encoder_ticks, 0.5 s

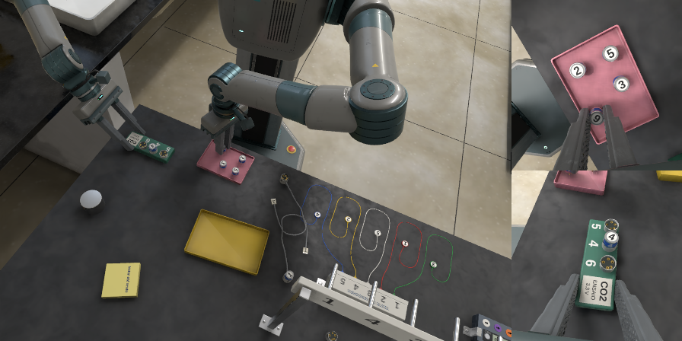R joints 71 78 -89 124 -76 49 133, 456 -282 20, 9 60 -80, 99 -15 0, 49. L joints 100 9 -109 122 -91 69 -6, 408 -32 28, 0 0 -100, 88 -47 0, 18. Torso joints 647. Base. Camera 981 108 874, -53 -3 -85, -24 96 12
2858,2940,1040,3457,1182,2608,3560,49,3186,2149,803,3440,1010,2838,1978,18,647,0,0,2048

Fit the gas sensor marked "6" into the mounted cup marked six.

2855,2939,1038,3455,1182,2605,3557,39,3239,2119,856,3395,1102,2867,1928,0,647,0,0,2048
